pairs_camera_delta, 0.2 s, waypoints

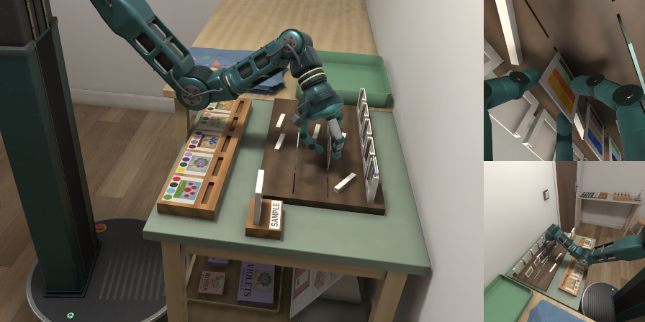R 199 -34 1096, 25 82 51, -35 -41 84, 44, tips 0 -37 152, 15 9 152, -32 18 152. Base. Camera 649, 3 -83 -56

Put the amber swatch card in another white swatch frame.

position x=+0 y=+0 z=+0 grip=-15 thumb thumb_x=+0 thumb_y=+8 thumb_z=+1 index index_x=-9 index_y=-5 index_z=-4 middle middle_x=+5 middle_y=-3 middle_z=+1 | base forward=+0 left=+0 turn_left=+0.0
